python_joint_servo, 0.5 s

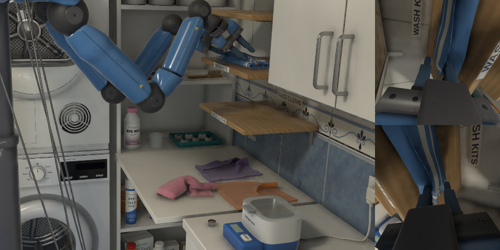R joints -10 39 115 -10 -102 -84, 681 -144 485, 79 -2 -61, 61 -2 79, 27. L joints -28 33 113 -24 -81 -76, 672 1 485, 93 -4 -37, -37 1 -93, 27. Torso joints 804. Base. Camera -122 -1687 677, 35 90 -25, 94 -35 3
right.servo_j([-0.181, 0.688, 2.001, -0.171, -1.782, -1.474])
right.gripper.move(0.027)
left.servo_j([-0.491, 0.580, 1.974, -0.419, -1.418, -1.323])
left.gripper.move(0.027)
torso.move(0.804)
base.move(0.000, 0.000, 0.000)

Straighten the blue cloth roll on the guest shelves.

right.servo_j([-0.180, 0.677, 1.996, -0.170, -1.766, -1.472])
right.gripper.move(0.021)
left.servo_j([-0.489, 0.575, 1.968, -0.418, -1.407, -1.319])
left.gripper.move(0.021)
